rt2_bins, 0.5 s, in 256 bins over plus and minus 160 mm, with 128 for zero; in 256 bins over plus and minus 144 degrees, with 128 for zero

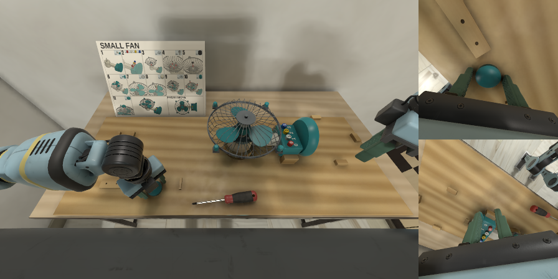R 374 -351 229, 1 0 -100, -70 71 -1, 26. L 356 182 26, 0 0 -100, 71 -70 0, 60. Base. Head 0 55. Camera 201 0 516, 58 0 -82, 0 -100 0

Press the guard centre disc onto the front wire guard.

0 128 128 128 128 128 128 194 128 128 128 128 128 128 170 128 128 128 128 128
